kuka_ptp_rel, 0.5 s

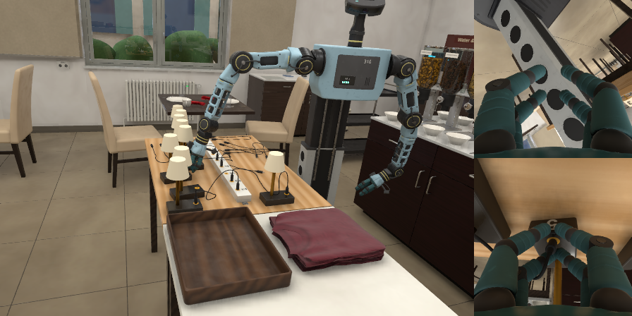R joints -22 93 -65 73 -134 3 -149, 96 -721 850, 2 -36 -93, 98 21 -6, 4, tips 18 -10 131, 19 10 131, -19 10 131, -19 -2 128. L joints -5 33 -98 33 7 51 -146, -27 222 668, -10 -77 -64, 66 -53 53, 17, tips 19 17 131, 19 -17 131, -19 -16 131, -19 17 131. Torso joints 862. Base. Camera 1550 -751 1465, -92 16 -36, 14 99 7

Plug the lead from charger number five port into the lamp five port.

R: PTP_REL {A1 3.19, A2 0.76, A3 -3.35, A4 0.77, A5 -1.85, A6 -0.12, A7 1.97}
R: GRIP(3.5)
R: SET_middle({middle_x 0.0, middle_y 2.0, middle_z 0.4})
R: SET_ring({ring_x 0.0, ring_y -21.9, ring_z 11.2})
L: PTP_REL {A1 0.00, A2 0.00, A3 0.01, A4 0.05, A5 0.01, A6 -0.07, A7 -0.01}
L: GRIP(17.6)
